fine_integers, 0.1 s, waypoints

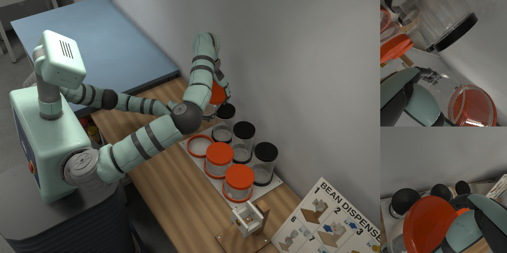R 593 -116 308, -19 29 -94, 45 -82 -35, 81, tips 15 -18 100, 18 95 100, 3 94 104. L 582 -86 237, 19 -31 93, -13 93 34, 81, tips 10 9 103, 19 -96 99, 5 -96 102. Base. Camera 7 -872 1173, 37 57 -74, 84 -54 0
59325,-11617,30822,-27085,-7048,1597,8060,1550,-1780,9994,1752,9549,10009,292,9366,10416,58241,-8575,23710,3315,1693,1633,8060,987,893,10283,1910,-9561,9946,466,-9584,10170,0,0,0

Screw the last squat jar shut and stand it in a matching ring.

59434,-11543,30853,-27021,-6918,1443,8060,1106,1521,10493,1661,5949,10509,390,7011,10532,58265,-8599,23671,3484,1665,1661,8060,936,962,10276,1912,-9651,9952,454,-9671,10179,-16,-28,2
